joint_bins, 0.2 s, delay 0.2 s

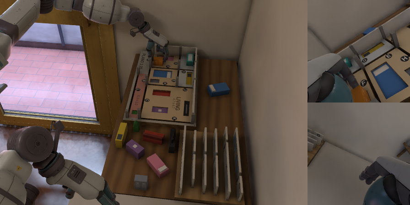R joints 123 43 -76 127 61 -98 81, 651 -74 250, 0 -1 -100, 100 -5 0, 119, tips 21 -14 152, 30 130 154, 6 130 155. L joints 100 102 -87 80 112 -35 -19, 525 880 41, 2 -3 -100, -98 -21 -2, 27, tips 22 -25 153, 22 -90 155, 9 -56 79. Torso joints 362. Base. Camera 947 -425 1042, -23 68 -70, 95 33 0

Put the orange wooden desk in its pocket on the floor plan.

128 128 128 128 128 128 128 255 128 128 128 128 128 128 128 128 128 128 128 128 128 128 129 129 25 127 135 129 126 121 130 128 128 128 128 128 128 128
